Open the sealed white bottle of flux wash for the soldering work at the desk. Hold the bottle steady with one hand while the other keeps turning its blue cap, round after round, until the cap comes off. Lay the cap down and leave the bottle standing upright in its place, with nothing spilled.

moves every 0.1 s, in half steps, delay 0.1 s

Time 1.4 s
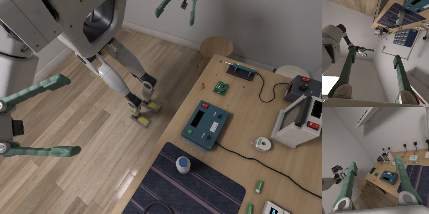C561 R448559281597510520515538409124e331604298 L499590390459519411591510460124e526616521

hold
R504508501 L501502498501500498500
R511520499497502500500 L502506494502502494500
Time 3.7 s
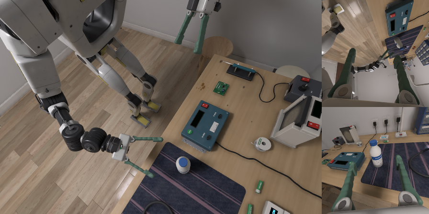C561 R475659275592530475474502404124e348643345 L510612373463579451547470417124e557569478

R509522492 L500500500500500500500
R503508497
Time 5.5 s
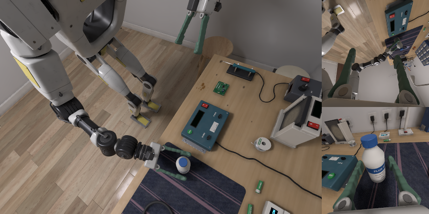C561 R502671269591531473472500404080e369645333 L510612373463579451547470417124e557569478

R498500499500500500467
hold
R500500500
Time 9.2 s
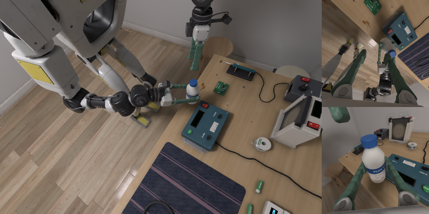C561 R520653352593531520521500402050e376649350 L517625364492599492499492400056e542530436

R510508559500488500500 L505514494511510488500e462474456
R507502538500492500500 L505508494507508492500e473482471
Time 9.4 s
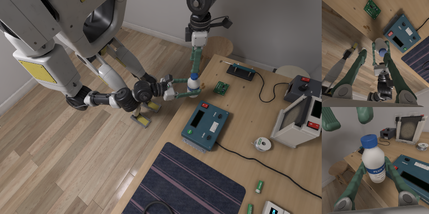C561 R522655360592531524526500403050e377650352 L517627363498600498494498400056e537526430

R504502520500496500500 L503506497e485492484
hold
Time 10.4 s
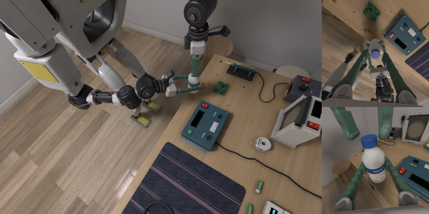C561 R522655363591531527528500404050e378650352 L518633362500600500491500400047e535528427

L500510500
hold
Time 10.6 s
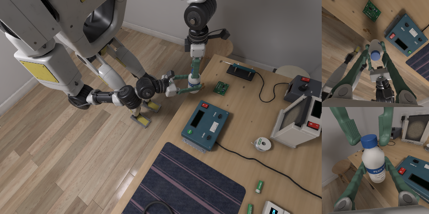C561 R522655363591531527528500404050e378650352 L518635362500600500491500400047e535529427

hold
L500500500500500500474
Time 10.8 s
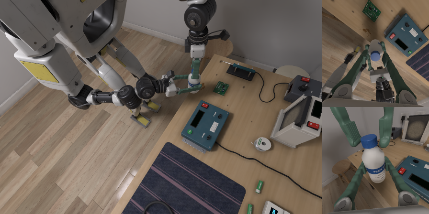C561 R522655363591531527528500404050e378650352 L518635362500600500491500400047e536529427

hold
hold
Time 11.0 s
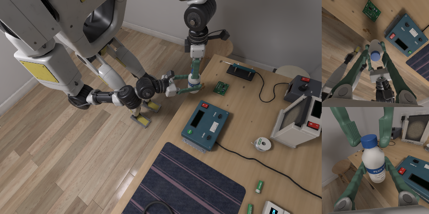C561 R522655363591531527528500404050e378650352 L518635362500600500491500400040e535529427

hold
hold
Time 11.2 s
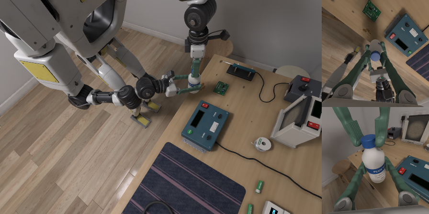C561 R522655363591531527528500404050e378650352 L518635362500600500491500400030e535529427

hold
L500500500500490500500
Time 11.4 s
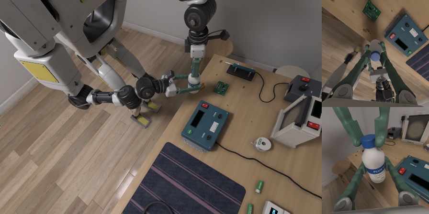C561 R522655363591531527528500404050e378650352 L518635362500600500491500400030e535529427

L500500500500470500500
L498500499498444499500
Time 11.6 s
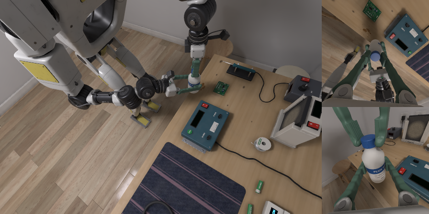C561 R522655363591531528529500404050e378650351 L518635362500600500497500400030e536529427

R501500498500504500500 L500500500500420500500
R500500500 L500500500500406500500
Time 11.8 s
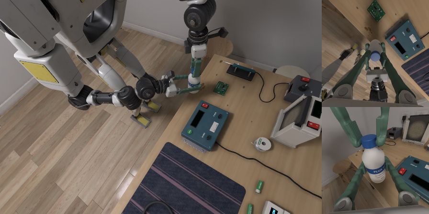C561 R522655363591531528529500404050e378650351 L518635362500600500521500402030e537532427

L500498500500400500500
L500498500500400500500
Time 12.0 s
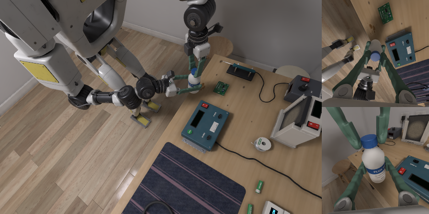C561 R522655363591531526528500404050e378650352 L518635362500600500555500417030e538535427

L500500500500402500500
L500500500500404500500
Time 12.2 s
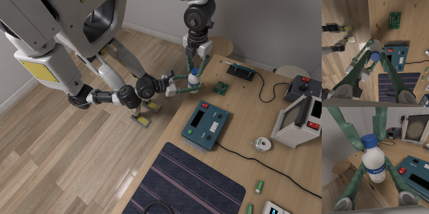C561 R522655363591531526528500404050e378650352 L518635362500600500582500443030e538537427

L500498500498404499500
L500498500498404499500
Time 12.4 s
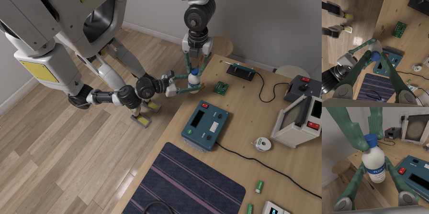C561 R522655363591531526528500404050e378650352 L518635362500600500597500477030e539540428

L500500500500408500500e502510501
L500500500500412500500e497488500
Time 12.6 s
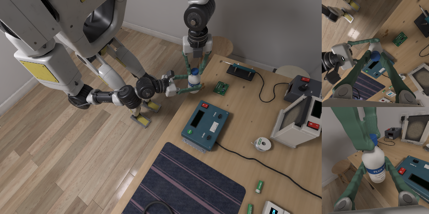C561 R522655363591531526528500404050e378650352 L518635362500600500599500513030e539541428

L500498500500414500500
L500498500500414500500
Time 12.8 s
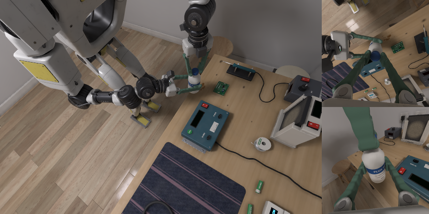C561 R523655363591531526528500404050e378650352 L518635362500600500589500545030e539541428

L500498500500414500500e498492499
L500500500500416500500
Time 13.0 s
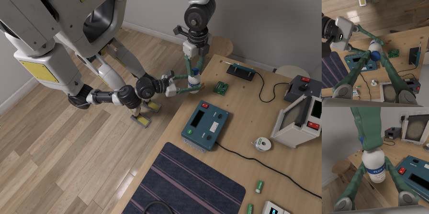C561 R522655363591531526528500404050e378650352 L518635362500600500570500571030e539540428

L500498500500416500500
L498500499500414500500e498496499
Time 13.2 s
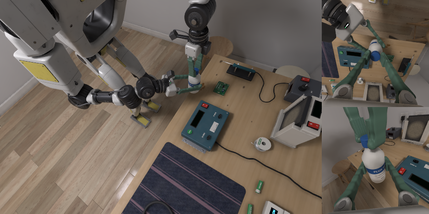C561 R522655363591531526528500404050e378650352 L518635362500600500544500590030e539542428

L500498500500414500500e497484500
L500498500500416500500
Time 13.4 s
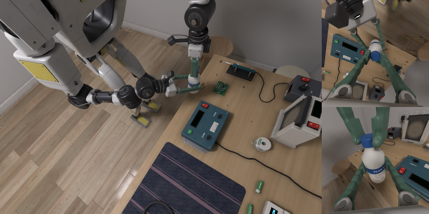C561 R522655363591531526528500404050e378649352 L518635362500600500512500599030e539540428

L500500500500416500500e502506501
L500500500500414500500e500496497
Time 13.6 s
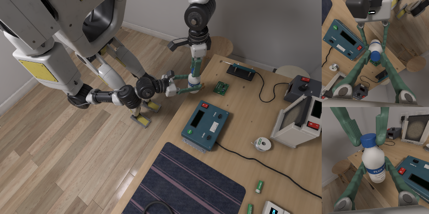C561 R522655363591531526528500404050e378649352 L518635362500600500480500598030e539541428

L500498500500414500500
L500496500500414500500e501502498
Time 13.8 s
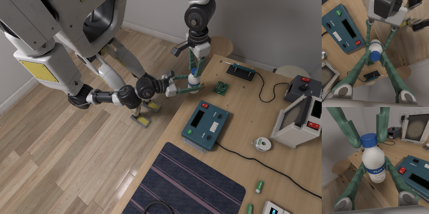C561 R522655363591531526528500404050e378650352 L518635362500600500449500586030e539541428

L500500500500414500500e498492499
L500498500500416500500
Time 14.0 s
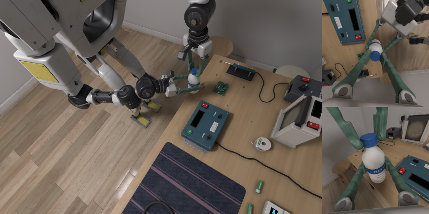C561 R522655363591531526528500404050e378650352 L518635362500600500424500565030e539540428

L500498500500416500500e501506498
L500500500500414500500e498490496
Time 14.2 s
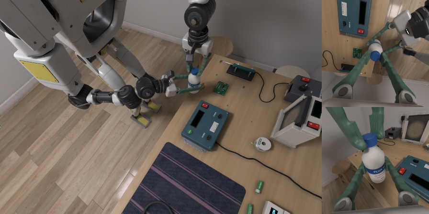C561 R522655363591531526528500404050e378650352 L518635362500600500407500538030e539541428

L500498500500414500500e498490499
L500498500500422500500e497484500
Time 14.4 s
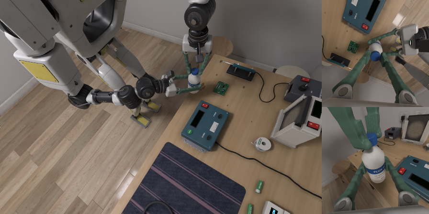C561 R522655363591531526528500404050e378650352 L518635362500600500400500506030e539540428

L500500500500434500500e494466498
L500494500500458500500e490464499
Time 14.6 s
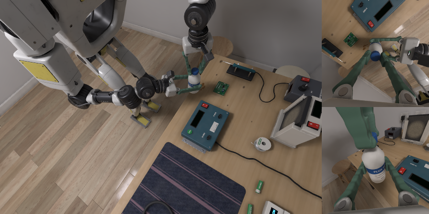C561 R522655363591531526528500404050e378650353 L518635362500600500403500477030e538536428

L499490502
L500492500
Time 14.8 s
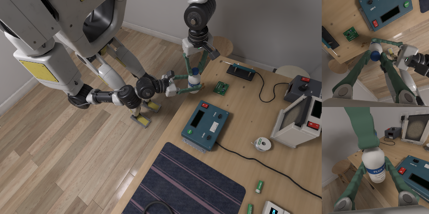C561 R522655363591531526528500404050e378650353 L518634362500600500406500465030e538534428

L500496500
hold
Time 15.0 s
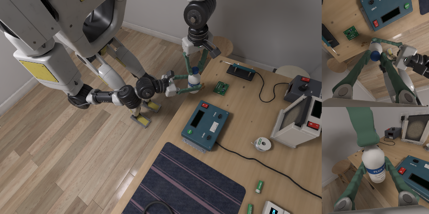C561 R522655363591531526528500404050e378650353 L518633362500600500406500465030e538533428

hold
L500488500e496476502
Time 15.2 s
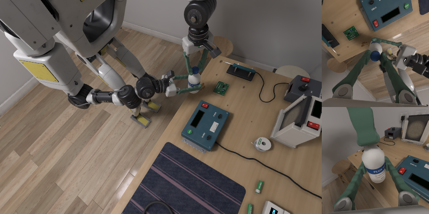C561 R522655363591531526528500404050e378650353 L518633362500600500406500466030e538533428

L500474500e492464503
L500468500
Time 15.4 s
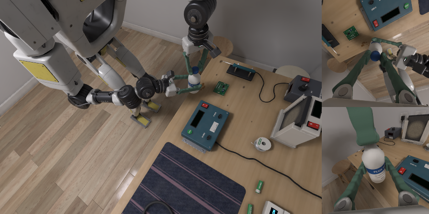C561 R523655363591531526528500404050e378650353 L518631362500600500406500466030e537529428

R498498499 L499474502
R498494487 L500482500
